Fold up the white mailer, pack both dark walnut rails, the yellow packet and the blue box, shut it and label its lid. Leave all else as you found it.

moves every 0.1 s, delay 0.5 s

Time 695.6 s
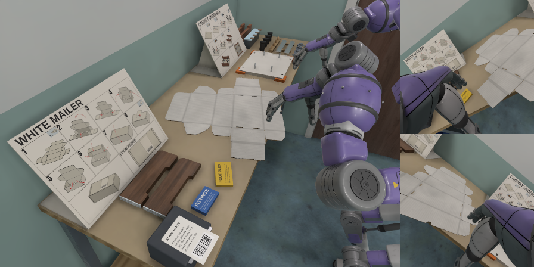C540 R613621499500600500406500534096t515488623i521606624m504606625r487607622e711567492 L567614404500600500594500466096t515512623i521394624m504394625r487393622e575604332

hold
R500498500 L500498500
R500494500e501502505 L500493500e501494500
R501487500e502500508 L501487500e502488500
R501482500e502494508 L501482500e503483500
R501478500e501489506 L501478500e504481501
R500473499e500487505 L500473500e504478502
R500473500500500501500e500486504 L500473500500500501500e503478502
R500476501e500484503 L500476500e503479501
R500478500e500482502 L500478500e503480500
R499477500e499481502 L500477500e503478500
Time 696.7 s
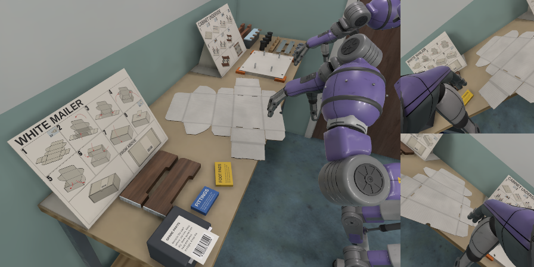C540 R613616500500600500406500534096t515488623i521606624m504606625r487607622e711566494 L568609404500600500594500466096t515512623i521394624m504394625r487393622e575600332

R500477500e499482502 L500477500e503479500
R500477500e499481501 L500477500e503479500
R500478500e500481501 L500478500e503480500
R500479500e499481501 L500479500e503481500
R500478500e500481501 L500478500e503480500
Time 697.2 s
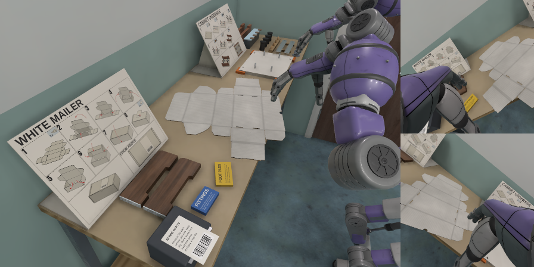C540 R613603499499600500406499534096t515488623i521606624m504606625r487607622e712558496 L568596404499600500594501466096t515512623i521394624m504394625r487393622e577589333

R500477500e500480501 L500477500e503480500
R500478500e500479501 L500477500e503480500
R500477500e500478500 L500477500e504479500
R500479500e500479500 L500479500e504481500
R500478500e500479500 L500479500e504481501
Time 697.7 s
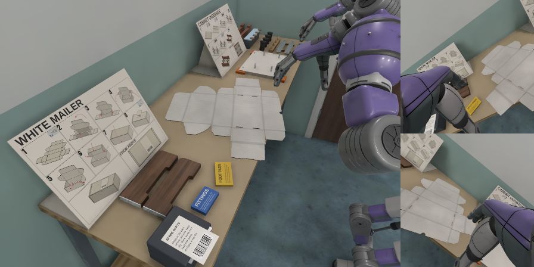C540 R613592499499600500406499534096t515488623i521606624m504606625r487607622e712549497 L568586404499600500594501466096t515512623i521394624m504394625r487393622e579578334

R500479500e499479501 L500479500e504482501
R500483500e499479501 L499483500e505484499
R499489500500500500500e499481501 L499489500e505487498
R499496500500500499500e498491502 L499497500500500499500
R499500500
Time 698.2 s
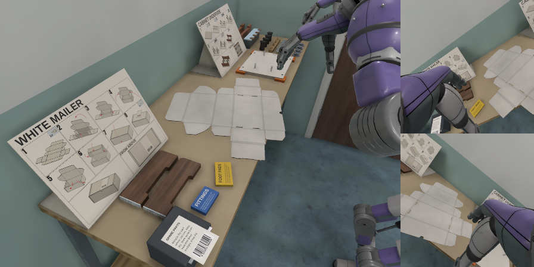C540 R613579499499600500406499534096t515488623i521606624m504606625r487607622e711538497 L568573404499600500594501466096t515512623i521394624m504394625r487393622e580567334

R500501500
L500498500
hold
hold
B501498499
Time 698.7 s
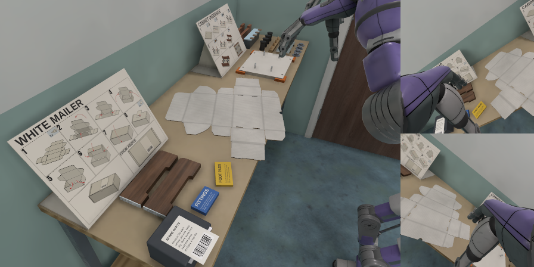C540 R613572499499600500406499534096t515488623i521606624m504606625r487607622e711528497 L567566404499600500594501466096t515512623i521394624m504394625r487393622e582560334

B505494498
B511487496
B516480494
B520474491
B524470490
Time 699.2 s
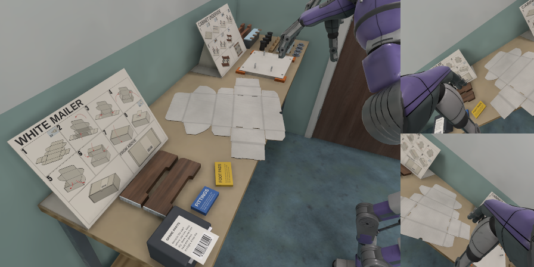C540 R613573499500600500406500534096t515488623i521606624m504606625r487607622e711529498 L567566404500600500594500466096t515512623i521394624m504394625r487393622e582560334

B527466489
B529464488
B530462487
B529463488
B528464488
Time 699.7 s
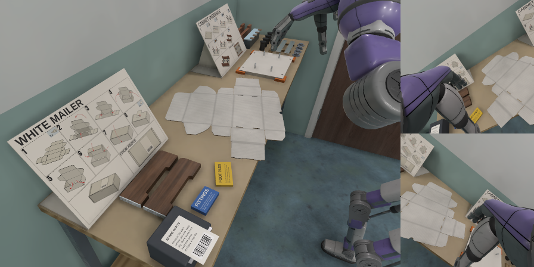C540 R612573512500600500407500536096t515488623i521606624m504606625r487607622e710529506 L564566417500600500593500464096t515512623i521394624m504394625r487393622e579560344

B526466489
B523471490
B520476492
B515481494
B510488496
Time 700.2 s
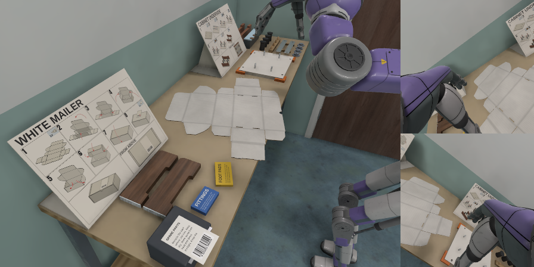C540 R610573538500600500408500540096t515488623i521606624m504606625r487607622e708529527 L559566445500600500592500460096t515512623i521394624m504394625r487393622e570560371

hold
hold
hold
Rt504502501i500502499 B500500500
Rt531521502i501510496m500507499r500502499
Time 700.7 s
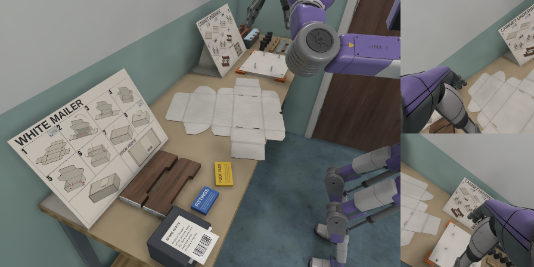C540 R610573556500600500410500543096t515488623i521606624m504606625r487607622e707529544 L555566465500600500590500457096t515512623i521394624m504394625r487393622e564560393

Rt555551491i503526485m500518496r499512496
Rt555579471i505533477m500532489r497520491
Rt521589454i505528477m500537480r496532480
Rt490569460i503518483m501524485r496525482
Ri501508491m501511491
